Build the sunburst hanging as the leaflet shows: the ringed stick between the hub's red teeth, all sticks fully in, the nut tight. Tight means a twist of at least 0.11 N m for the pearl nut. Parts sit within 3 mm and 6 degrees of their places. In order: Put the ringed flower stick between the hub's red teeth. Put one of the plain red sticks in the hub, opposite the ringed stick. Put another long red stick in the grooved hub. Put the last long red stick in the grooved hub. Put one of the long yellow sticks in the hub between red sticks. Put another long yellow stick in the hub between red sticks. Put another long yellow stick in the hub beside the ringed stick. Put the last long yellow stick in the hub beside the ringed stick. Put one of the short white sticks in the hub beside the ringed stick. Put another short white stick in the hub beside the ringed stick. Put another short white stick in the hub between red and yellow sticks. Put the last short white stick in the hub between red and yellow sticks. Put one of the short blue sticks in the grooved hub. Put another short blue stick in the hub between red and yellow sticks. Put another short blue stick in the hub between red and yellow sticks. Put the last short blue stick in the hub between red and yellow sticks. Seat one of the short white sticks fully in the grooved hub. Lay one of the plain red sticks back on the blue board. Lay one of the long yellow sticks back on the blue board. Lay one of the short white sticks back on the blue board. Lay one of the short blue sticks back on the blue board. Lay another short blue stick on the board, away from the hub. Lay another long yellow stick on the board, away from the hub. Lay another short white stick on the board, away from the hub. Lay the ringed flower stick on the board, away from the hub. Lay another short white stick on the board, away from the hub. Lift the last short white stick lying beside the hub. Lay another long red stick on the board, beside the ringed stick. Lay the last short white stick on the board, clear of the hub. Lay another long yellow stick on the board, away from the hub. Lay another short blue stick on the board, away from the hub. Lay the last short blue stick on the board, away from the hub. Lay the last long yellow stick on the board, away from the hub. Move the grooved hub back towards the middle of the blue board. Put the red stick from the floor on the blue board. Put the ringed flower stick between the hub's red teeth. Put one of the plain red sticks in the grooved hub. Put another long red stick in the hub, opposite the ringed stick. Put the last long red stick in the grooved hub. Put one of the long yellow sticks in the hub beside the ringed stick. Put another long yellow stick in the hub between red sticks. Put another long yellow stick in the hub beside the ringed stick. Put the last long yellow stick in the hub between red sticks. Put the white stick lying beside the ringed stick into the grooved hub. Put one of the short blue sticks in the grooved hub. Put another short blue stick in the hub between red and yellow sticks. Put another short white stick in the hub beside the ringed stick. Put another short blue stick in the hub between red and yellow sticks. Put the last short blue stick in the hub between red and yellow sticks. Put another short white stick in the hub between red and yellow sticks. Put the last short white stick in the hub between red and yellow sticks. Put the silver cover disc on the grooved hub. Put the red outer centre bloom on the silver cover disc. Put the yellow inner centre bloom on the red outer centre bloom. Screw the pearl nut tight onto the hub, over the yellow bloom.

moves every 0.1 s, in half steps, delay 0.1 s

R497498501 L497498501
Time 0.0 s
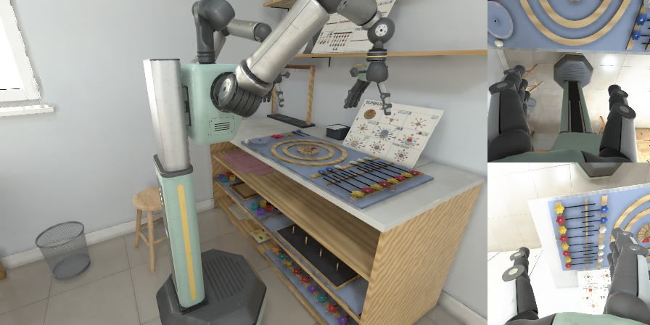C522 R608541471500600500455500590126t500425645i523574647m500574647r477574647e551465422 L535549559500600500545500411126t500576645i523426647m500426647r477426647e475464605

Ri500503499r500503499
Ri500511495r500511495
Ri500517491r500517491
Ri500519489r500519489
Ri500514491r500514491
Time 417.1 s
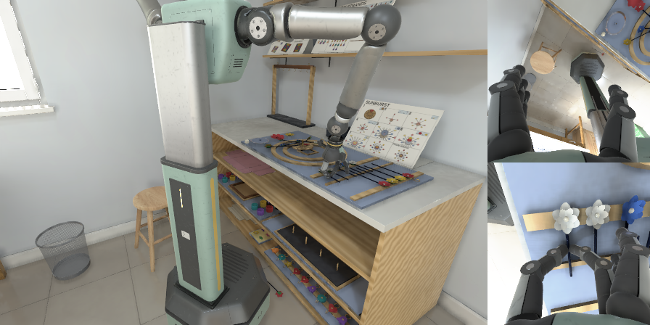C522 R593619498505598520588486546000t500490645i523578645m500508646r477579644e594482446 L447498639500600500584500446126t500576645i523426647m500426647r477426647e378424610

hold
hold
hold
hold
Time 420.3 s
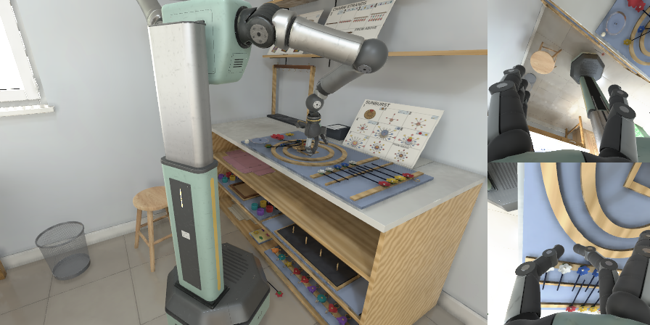C522 R581605532507599509565489575014t500484645i523602630m500515647r477602630e598502462 L447498639500600500584500446126t500576645i523426647m500426647r477426647e378424609

hold
hold
R498500501
Re494514496
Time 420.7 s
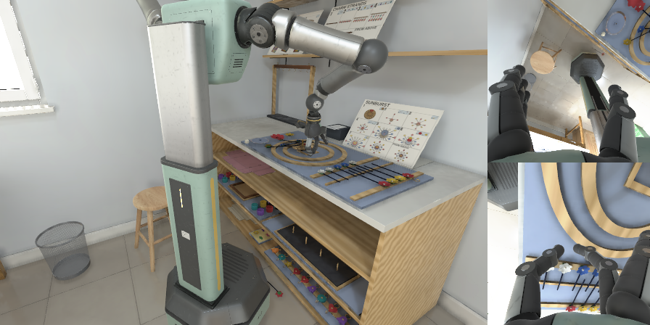C522 R581605533507599509565489575014t500484645i523602630m500515647r477602630e598502462 L447498639500600500584500446126t500576645i523426647m500426647r477426647e378424610

Re487526491
Re485530488
Re483530489
Re481532489
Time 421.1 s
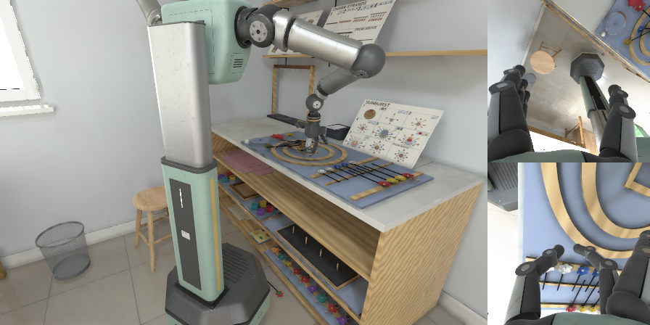C522 R581605533507599509565489575014t500484645i523602630m500515647r477602630e595507459 L447498639500600500584500446126t500576645i523426647m500426647r477426647e378424609

Re481532489
Re479536490
Re475540490
Re470544490
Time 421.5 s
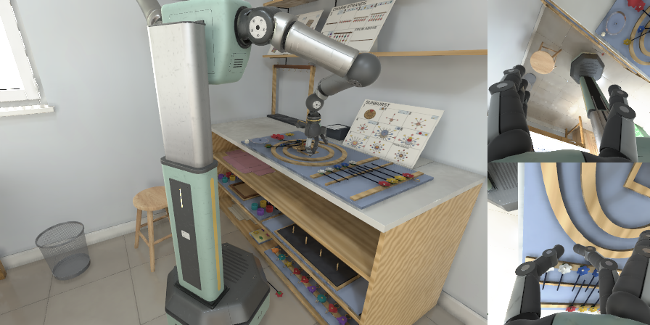C522 R581605533507599509565489575014t500484645i523602630m500515647r477602630e590515456 L447498639500600500584500446126t500576645i523426647m500426647r477426647e378424609

Re465550493
R498500496e461554493
Re461552498
Re474536502
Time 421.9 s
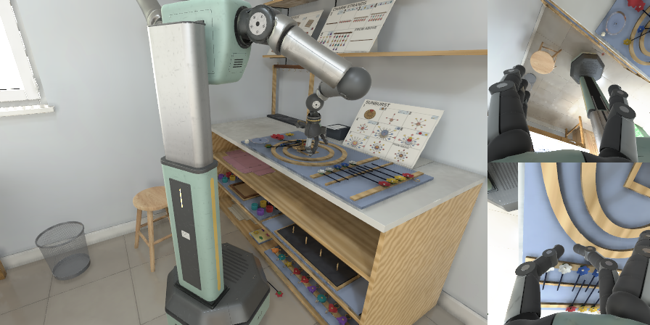C522 R581605533507599509565489575014t500484645i523602630m500515647r477602630e582525454 L447498639500600500584500446126t500576645i523426647m500426647r477426647e378424610

R499498498
hold
hold
hold
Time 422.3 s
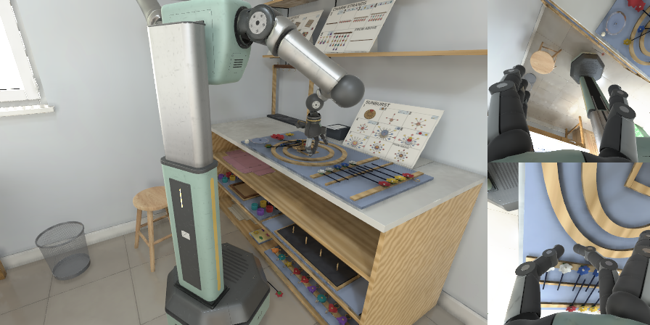C522 R581604532507599509565489575014t500484645i523602630m500515647r477602630e581527454 L447498639500600500584500446126t500576645i523426647m500426647r477426647e379424609

hold
hold
hold
R499500498
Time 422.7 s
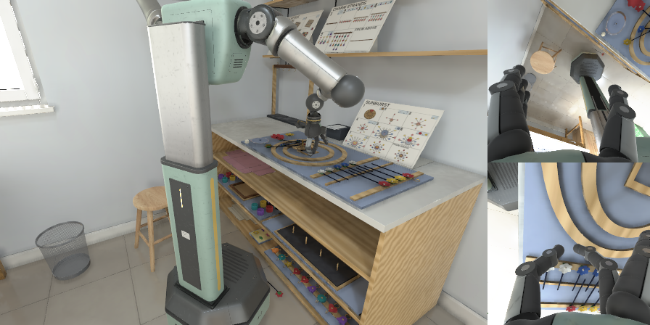C522 R581604533507599509565488575014t500484645i523602630m500515647r477602630e581527454 L447498639500600500584500446126t500576645i523426647m500426647r477426647e378424609

hold
hold
hold
hold
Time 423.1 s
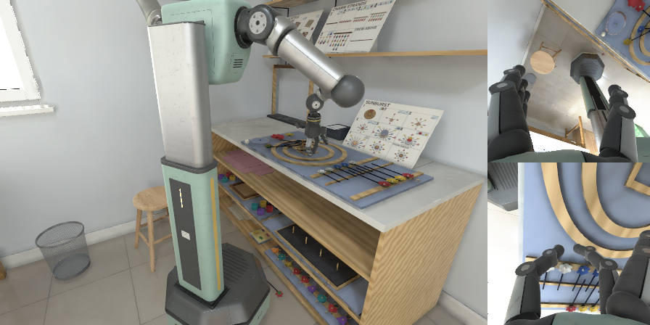C522 R581605532507599509565488575014t500484645i523602630m500515647r477602630e581527454 L447498639500600500584500446126t500576645i523426647m500426647r477426647e378424609

hold
hold
hold
hold
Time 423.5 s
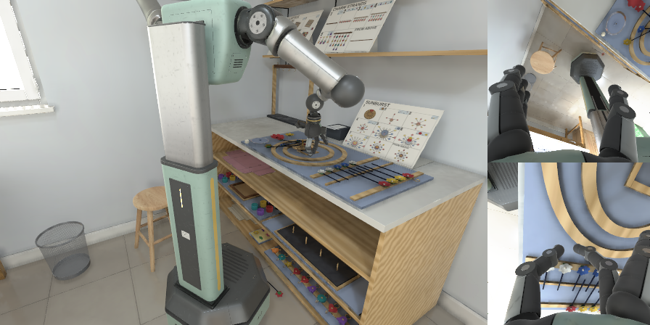C522 R581605532507599509565488575014t500484645i523602630m500515647r477602630e581527454 L447498639500600500584500446126t500576645i523426647m500426647r477426647e378424609

hold
hold
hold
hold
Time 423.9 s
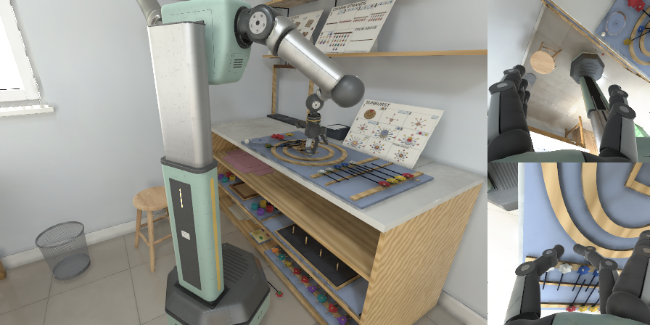C522 R581605532507599509565488575014t500484645i523602630m500515647r477602630e581527454 L447498639500600500584500446126t500576645i523426647m500426647r477426647e378424609

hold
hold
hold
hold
